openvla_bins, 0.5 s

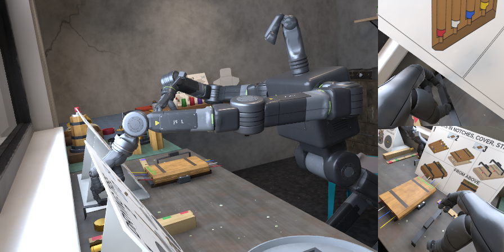R -70 -6 1376, 39 91 -16, -74 21 -64, 68, tips 15 5 125, 23 88 125, 6 88 125, -10 40 67, -21 39 60. L -219 198 939, 13 99 10, 99 -13 6, 18, tips 16 -26 124, 15 -74 125, 6 -43 65, -9 -41 58, -21 -41 52. Base. Camera 390, -12 -98 -18

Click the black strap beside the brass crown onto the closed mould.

128 128 128 128 128 128 181 128 128 128 128 128 128 128 128 128 128 128 128 128 128 128 148 92 125 128 133 129 8 128 128 128 128 128 128 128 127 127 128 126 126 128 128 128 128 128 128
